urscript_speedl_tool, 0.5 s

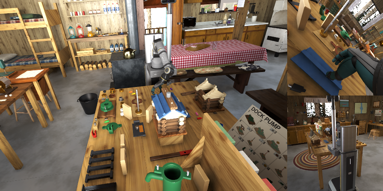R 74 659 1176, 1 100 0, -99 1 -13, 34, tips 13 16 104, 18 63 106, 4 63 105. Base. Camera 1545, -3 49 87, 100 6 0

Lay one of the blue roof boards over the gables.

speedl(in_tool([-0.002, 0.006, 0.053, -0.01, 0.02, 0.04]), a=5)
rq_move(145)
set_thumb([0.000, 0.000, 0.000])
set_index([0.000, 0.000, 0.000])
set_middle([0.000, 0.000, 0.000])
set_base([0.000, 0.000, 0.000])
